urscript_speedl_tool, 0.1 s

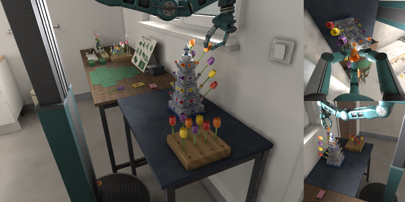R 261 223 976, -46 87 17, -83 -49 28, 24, tips 0 -20 152, 18 11 152, -16 10 152. Base. Camera 608, -3 46 89, 100 7 0

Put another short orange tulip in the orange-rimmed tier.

speedl(in_tool([0.000, 0.000, 0.000, 0.00, 0.00, 0.00]), a=5)
rq_move(217)
set_thumb([0.000, -0.020, 0.007])
set_index([0.015, 0.000, 0.000])
set_middle([-0.012, 0.001, 0.002])
set_base([0.000, 0.000, 0.00])
